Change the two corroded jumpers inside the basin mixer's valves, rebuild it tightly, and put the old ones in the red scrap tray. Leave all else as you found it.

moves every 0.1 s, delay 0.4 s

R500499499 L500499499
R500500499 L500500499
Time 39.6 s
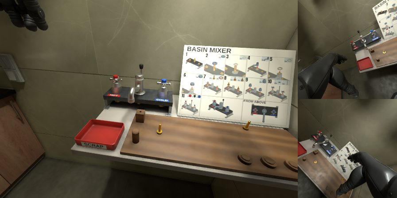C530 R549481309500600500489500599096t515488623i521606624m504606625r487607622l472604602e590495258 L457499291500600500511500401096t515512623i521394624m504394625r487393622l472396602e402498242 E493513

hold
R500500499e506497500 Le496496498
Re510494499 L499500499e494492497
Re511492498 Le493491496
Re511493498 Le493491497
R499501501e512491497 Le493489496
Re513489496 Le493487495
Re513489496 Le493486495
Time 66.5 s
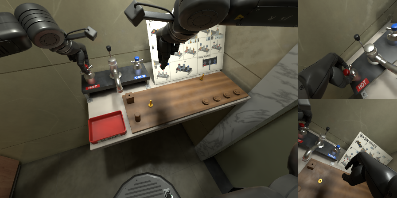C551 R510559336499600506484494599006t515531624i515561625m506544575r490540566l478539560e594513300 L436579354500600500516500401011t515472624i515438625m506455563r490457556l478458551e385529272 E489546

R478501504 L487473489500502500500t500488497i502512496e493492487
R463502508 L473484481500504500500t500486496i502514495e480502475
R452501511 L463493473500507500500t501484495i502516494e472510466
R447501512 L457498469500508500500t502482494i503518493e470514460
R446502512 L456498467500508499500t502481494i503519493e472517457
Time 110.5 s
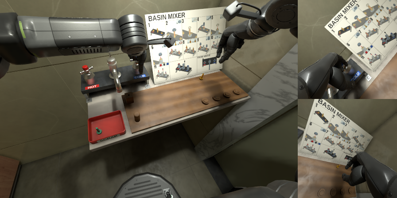C551 R565562350500600506505494600007t515531624i516563626m507543574r490540566l478539559e624545280 L492580364499599513502513401035t515488625i515420625m506456574r490460566l478461560e422528296 E489546

hold
hold
hold
L496499498
L492499497
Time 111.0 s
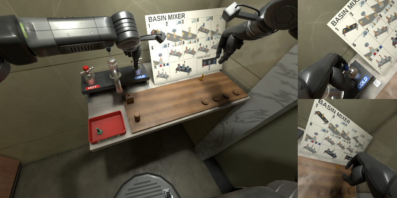C551 R565562350500600506505494600007t515531624i516563626m507543574r490540566l478539559e624545280 L486580370500599514502514401036t515488625i515419625m506456574r490460566l478461560e420529295 E489546

L493498497
hold
hold
hold
hold
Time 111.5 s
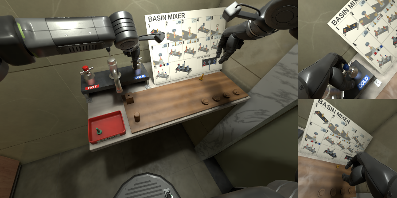C551 R565562350500600506505494600007t515531624i516563626m507543574r490540566l478539559e624545280 L484580369499599514502514401036t515488625i515419625m506456574r490460566l478461560e418529294 E489546

L501498503496500499500
L504497508491500499500t500498500i500503500
L505497509490500500500t500492500i500508500
L504497506492500500500t500488500i500512500
L501498502t500489500i500512500
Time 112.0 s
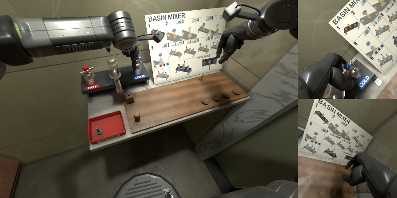C551 R565562350500600506505494600007t515531624i516563626m507543574r490540566l478539559e624545280 L484580369499599513502513401036t515488625i515419625m506456574r490460566l478461560e419529295 E489546

L499498500t500489500i500512500
Lt500489500i501511500
Lt500490500i501506500
Lt500499499i500502499
Lt500493497i501510497m500500499r500500499l501500499
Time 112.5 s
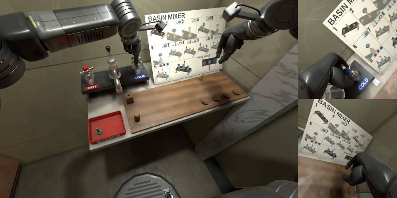C551 R565562350500600506505494600007t515531624i516563626m507543574r490540566l478539559e624545280 L486580372500600500502500400018t515477625i515432626m506456574r490460566l478461560e425530297 E489546

Lt502485495i503518494m500500497r500500497l501500497
Lt503479493i504521492
Lm500500497r500500497l501500497
Lt502484495i502515495m500500497r500500497l501499497
Lt501490498i500509498m500500497
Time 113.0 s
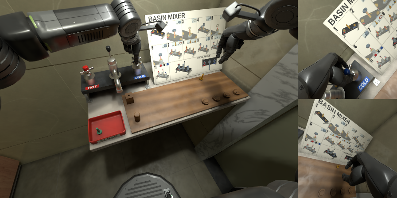C551 R565562350500600506505494600007t515531624i516563626m507543574r490540566l478539559e624545280 L486579372500600500502500400010t515472625i515437626m507456574r490460566l478461560e425530297 E489546

Lm500500497r500500497l500500498
Li501510497m500500497r500499497l500500498
Lm500500497l500500498
hold
Lt502490497i501510497m500500497r500499498l500499498
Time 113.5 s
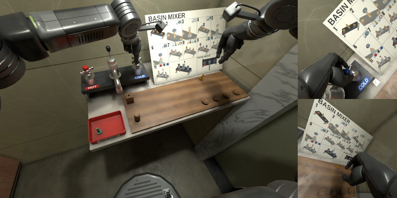C551 R565562350500600506505494600007t515531624i516563626m507543574r490540566l478539559e624545280 L486579372500600500502500400009t515471624i516438626m507456569r490460561l479460555e425530297 E489546

hold
hold
Lm500499499r499499499l500499499
hold
L499496498
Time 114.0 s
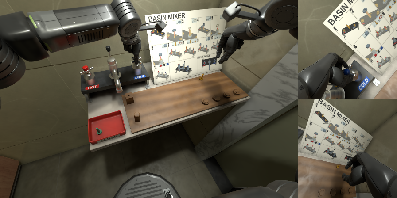C551 R565562350500600506505494600007t515531624i516563626m507543574r490540566l478539559e624545280 L486579372500600500502500400009t515471625i516438626m507456564r490459557l479460552e425530297 E489546

L499491498
R494499500 L499483498
R485499501500499500500 L500473499
R472500504500497500500 L499463499t501488497i501511497r500499500e507484496
R460501507500496500500e481491526 L498456498t502486497i502513496e508481495
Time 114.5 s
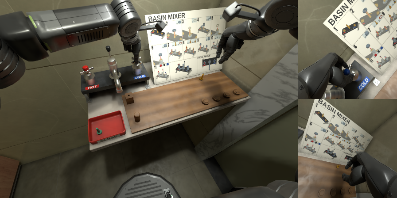C551 R565562350500600506505494600007t515531624i516563626m507543574r490540566l478539559e624545280 L486578372500600500502500400010t516471624i515438626m507455563r490458556l478458551e425530296 E489546

R452502509500496500500e476489531 L492455496t502484496i503515495e503480493
R449501509501496500500 L481459492t502482495i503518494e491482490
R449502508500495500500 L468469487500499500500t502481494i503520493e478486488
R449501509500495500500 L456483481t502479492i503522491e462493484
R449501509501496500500 L449493479500499500500e455499482
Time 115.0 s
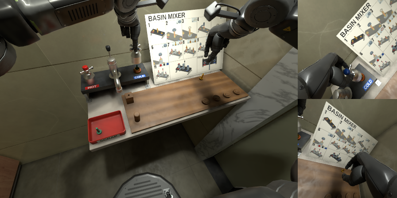C551 R549563353500600506500494600007t515531624i516563626m507543574r490540566l478539559e616541291 L485560372500600500502500400009t516471625i516438626m507455563r490457556l478458551e426522294 E489546

R449502509501496500500 L447497478t502479493e454500478
R449502509500495500500 L448498478500499500500i504521492
R451502509500495500500 L449498478499499500500
R452504511501496500500 L448498478499499500500
R452506513501497501500 L448498479500498500500
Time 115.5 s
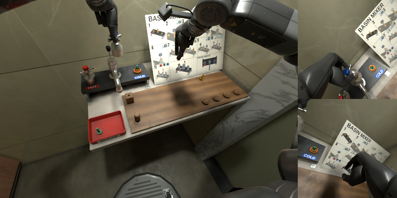C551 R523564359500600506491494599007t515531624i516563626m507543574r490540566l478539559e598538307 L463551363500600500504500400009t516471624i515439625m507455563r490457556l478458551e407518284 E489546

R454510515 L449498479e466508469
R460512517501499500500 L452499480e471507470
R469512516 L459498482499499500500e477507474
R479509512 L471498487
R489505507 L484498492
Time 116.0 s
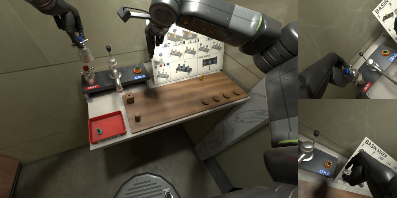C551 R497568366499600506485494599007t515531624i516563626m507543574r490540566l478539559e576537318 L435551352500600501506501400009t515471624i517439626m507455563r490457556l478458551e386522269 E489546

R497501503 L495498496
hold
hold
hold
hold
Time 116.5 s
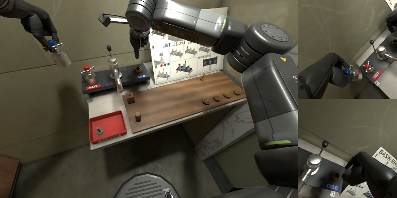C551 R486572372500600506484494599007t515531624i516563626m507543574r490540566l478539559e566539320 L421551347500600500507500400009t515471624i517439626m507455563r490457556l478458551e378525261 E489546

Lt504478493
R503499499 L503498500
hold
hold
hold
hold
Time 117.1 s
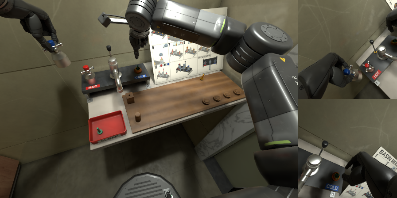C551 R486572372499600506484494599007t515531624i516563626m507543574r490540566l478539559e566539320 L421551347500600500507500400009t516470624i517439626m507455563r490457556l478458551e378525261 E489546

hold
R501505499
R501513499
R501521499
R501524499
R501524499
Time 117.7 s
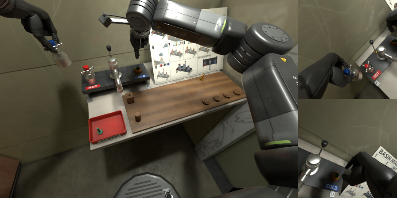C551 R487573372499600506484494599007t515531624i516563626m507543574r490540566l478539559e566539320 L422551347500600500507500400009t516470624i517439626m507455563r490457556l478458551e379525261 E489546

R501520499
R502515499
R502510499
R501504499
hold
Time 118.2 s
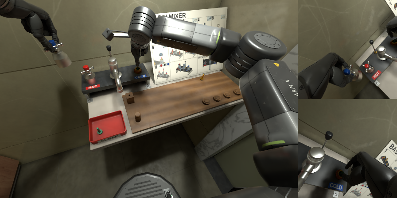C551 R487584372499600506484494599007t515531624i516563626m507543574r490540566l478539559e567545321 L422551347500600500507500400009t516470624i517439626m507455563r490457556l478458551e379525261 E489546

hold
hold
hold
hold
hold
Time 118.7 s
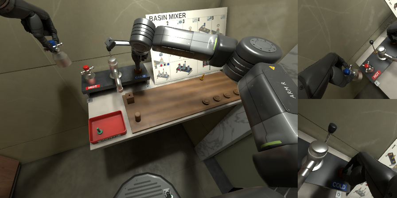C551 R487589372499600506484494599007t515531624i516563626m507543574r490540566l478539559e567547321 L422551347500600500507500400009t516470624i517439626m507455563r490457556l478458551e379525261 E489546

Rt500504501i501494500
R502499500
Rt500505500i501493500
Rt499506500i500493500
Rt499507499i500494499
Rt500503499i500496499
Rt501509496i502490496m500500499r500500498l501500499 Lt504479493
Rt502515494i503485494m500500497r500500497l501500497
Rt502517493i503484493
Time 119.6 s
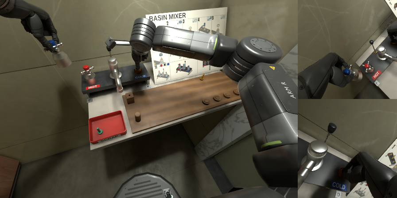C551 R487588372499600506484494599000t515536625i516555626m507543574r490540566l478539559e568547321 L422551347500600500507500400009t516470624i517439626m507455563r490457556l478458551e379525261 E489546

Rt501518494m500500497r500500497l501500497
Rm500500497r500500497l501500498
Rt501517494m500500497r500500497l500500498
Rm500500497r500500497l500500498
R502498499
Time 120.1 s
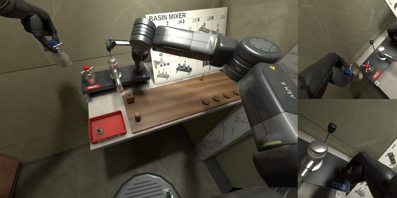C551 R487589372499600506484494599000t515536624i517553625m507543571r490540563l479539556e568547321 L422551347500600500507500400009t518471624i517439626m507455563r490457556l478458551e378525261 E489546

Rt502517494m500500497r500501497l500501498
R501497499t502515495i502488496m500500497
R501496499m500500497
R501495499i502487495m500501498r499501499l500501499
R501494499t502516494i502484493
R501493499m500501499l500501499
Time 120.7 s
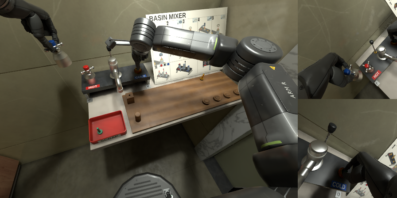C551 R487588372499600506484494599000t515536624i517553625m507543565r491540558l479540553e568547321 L422551347500600500507500400009t518471624i517439626m507455563r490457556l478458551e379525261 E489546

R501493499r500501499l500501499
R501492499i503485494
R501492499
R501492499t502517494r500502499
R501492498
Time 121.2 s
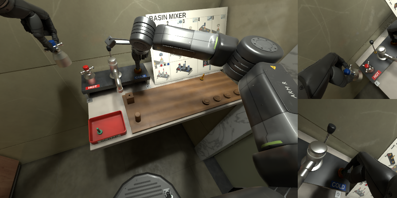C551 R487588372499600506484494599000t515537624i516553626m507545563r490541557l478541551e568546321 L422551347500600500507500400009t518471624i517439626m507455563r490457556l478458551e379525261 E489546

R501490498
R501490499
R501491499
R501491498
R501484498
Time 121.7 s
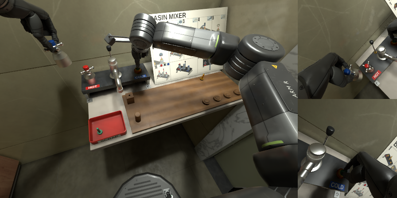C551 R487585372499600506484494599000t516537624i518554626m507545563r490543556l478542551e568545321 L422551347500600500507500400009t518471624i517439626m507455563r490457556l478458551e378525260 E489546

R501477498 Lt501479493
R499465494
R496457486
R492461472
R489473459
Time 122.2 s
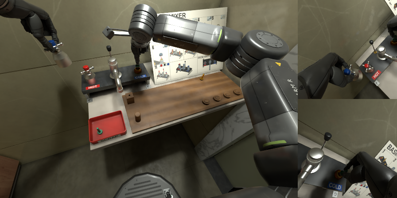C551 R487578372499600507484493599000t515537624i518554626m507545563r490543556l478542551e567542321 L422551347500600500507500400009t518471624i517439626m507455563r490457556l478458551e378525261 E489546

R487486452t503516494
R485495449
R485500448
R485501448
R485503448
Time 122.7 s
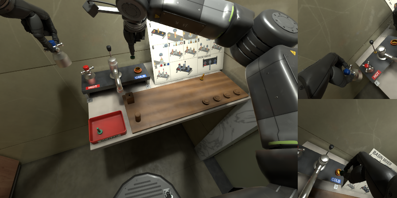C551 R482562356499600507484493599000t515537624i518554626m507545563r490543556l478542551e564532319 L422551347500600500507500400009t517471624i517439626m507455563r490457556l478458551e379525261 E489546

R485507449e479485496
R485516452e477480493
R486524455t504516494e477482493
R488532460e473497497
R489536465e470509500
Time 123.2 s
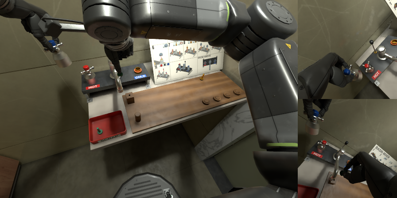C551 R473564329499600507484493599000t516538624i518554626m507545563r490543556l478542551e555526318 L422551347500600500507500400009t517471624i517439626m507455563r490457556l478458551e379525261 E489546

R489538468e471515502
R490535471e469515499
R493527477e477511499
R496517484
R499508491
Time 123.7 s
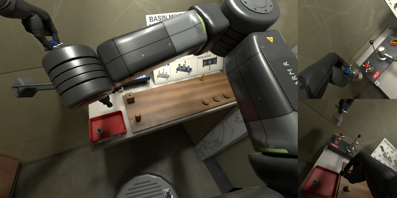C551 R466581308499600506484494599000t517537624i518554626m507545563r490543556l478542551e540525317 L422552347500600500507500400009t517471624i517439626m507455563r490457556l478458551e379525261 E489546

R500501497
L502498499
hold
hold
hold
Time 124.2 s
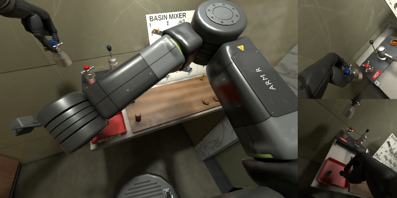C551 R463590301499600506484494599000t517537624i518554626m507545563r490543556l478542551e532529316 L422551347500600500507500400009t517471624i517439626m507455563r490457556l478458551e379525262 E489546

hold
R501506499
R502514499
R502518499
R501517500e497520504
R501516499e496524504
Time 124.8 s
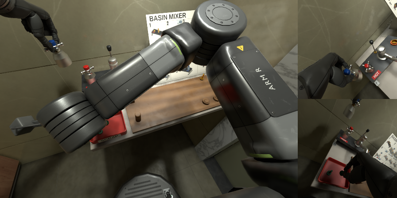C551 R463591301499600506484494599000t517537624i518554626m507545563r490543556l478542551e532529316 L422551347500600500507500400009t517471624i517439626m507455563r490457556l478458551e379525261 E489546

R501513499e497521503
R501510499e499517503 Lt503479493i502521491
R501506499e501515503
R501503499e500513502
R501504500t503512496i501488495e501511502
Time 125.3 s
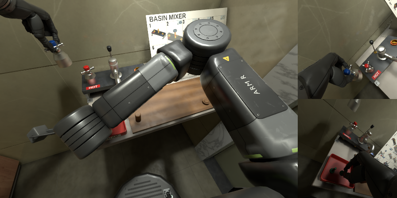C551 R463601301499600506484494599000t517537624i518554626m507545563r490543556l478542551e531539318 L422552347500600500507500400009t517471624i517439626m507455563r490457556l478458551e379525261 E489546

R501503500t501504499i500496499e500507501
R502502499t500499500i500501500
Rt499499500i500501500
R501500499t499498500i500501500
Rt500498500i500502500
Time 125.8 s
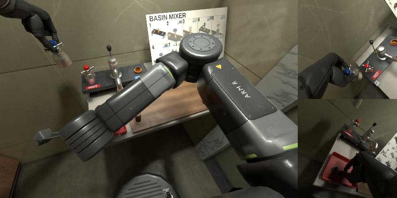C551 R463603301499600506484494599000t517537624i518554626m507545563r490543556l478542551e531545319 L422551347500600500507500400009t518471624i515439625m507455563r490457556l478458551e379525261 E489546

Rt500494500i500507500m500500502r500499501l500499501
Rt499495500i498507499m500499506r500499502
Rt499498500i498505499r500498506l501498505
R501497499t499500500m500500506r500499504l501499504 Lt501479493
R501488499i499500500m500500505r500498507l500500504
R502478500m499500505r500499505l500499504
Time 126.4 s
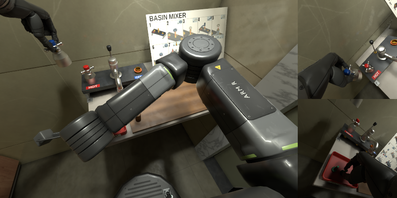C551 R463604301499600506484494599005t517532624i518560626m507545564r490543556l478541551e531545319 L422551347500600500507500400009t518471624i515439625m507455563r490457556l478458551e379525261 E489546

R507469502l501499504e509471498
R513467504r500500502e517455496
R527476510m500500501e531463499
R540488515e546481503 Lt500479493
R548495519e556495505
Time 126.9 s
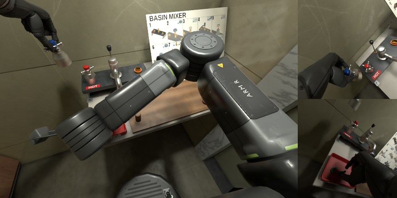C551 R463598301499600506484494599007t516531624i516563625m506544573r490540565l478539558e533539319 L422551347500600500507500400009t517471624i515439625m507455563r490457556l478458551e379525261 E489546

R550498520
R549499521
R548498522
R548499525500501500500
R547499527500502500500
